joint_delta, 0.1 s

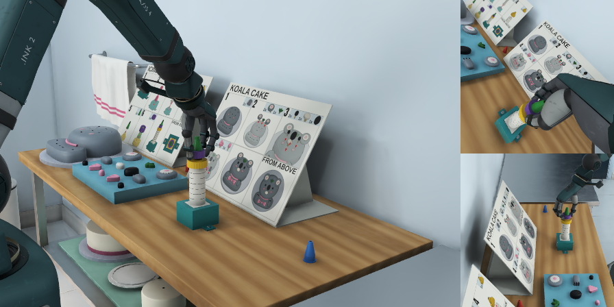R joints -21 25 103 15 9, 609 233 968, -3 9 -100, 97 24 0, 28, tips 14 23 124, 21 66 125, 4 66 125. Torso joints 587. Base. Camera -116 -687 1285, 64 72 -27, 75 -66 1

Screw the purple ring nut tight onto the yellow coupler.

R508489535452655485t504511498i499492498m500498500 B500500500
